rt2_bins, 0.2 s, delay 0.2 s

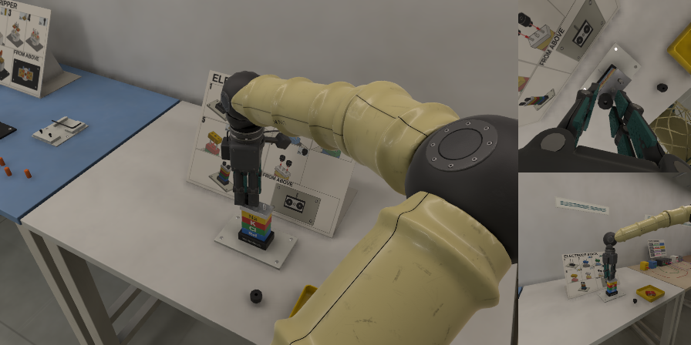R 737 20 145, 0 0 -100, -90 -44 0, 29. Base. Camera 200 -351 744, 65 41 -64, 54 -84 1

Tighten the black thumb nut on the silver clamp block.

0 128 128 128 128 128 207 189 128 128 128
